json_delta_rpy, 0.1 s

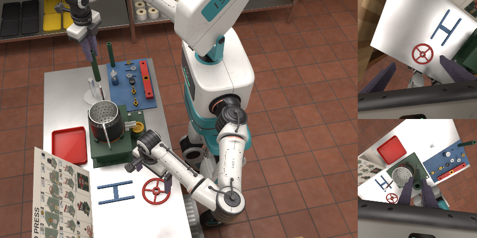R 486 -142 434, 0 0 -100, -66 -75 0, 23. L 340 301 205, 0 0 -100, 62 -79 0, 128. Base. Camera 387 879 1409, -13 -56 -82, -98 22 1

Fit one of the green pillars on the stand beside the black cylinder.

{"right": {"position": {"x": 0.1, "y": 0.1, "z": -2.9}, "grip": 0.11}}
